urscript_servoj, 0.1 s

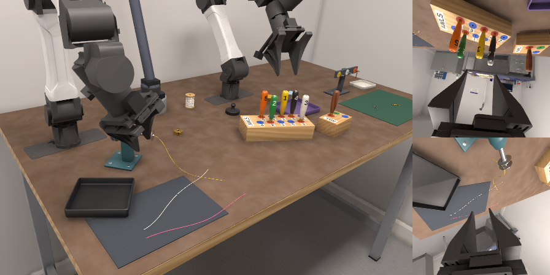R joints -7 2 105 60 60 -13, 357 -257 125, 25 48 -84, -23 87 43, 32. L joints 2 -37 129 40 75 -13, 317 255 174, 70 -29 -65, 37 93 -1, 56. Camera 885 -571 463, -65 60 -47, 66 75 6
servoj([-0.1186, 0.0379, 1.8267, 1.0533, 1.0417, -0.2261]) # right
rq_move(148) # right
servoj([0.0393, -0.6402, 2.2486, 0.6993, 1.3071, -0.2192]) # left
rq_move(65) # left

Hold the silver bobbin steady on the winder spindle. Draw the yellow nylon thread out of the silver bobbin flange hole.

servoj([0.0717, 0.1684, 1.6446, 1.1886, 1.1663, -0.1899]) # right
rq_move(147) # right
servoj([0.1824, -0.5816, 2.2201, 0.6314, 1.3622, -0.3386]) # left
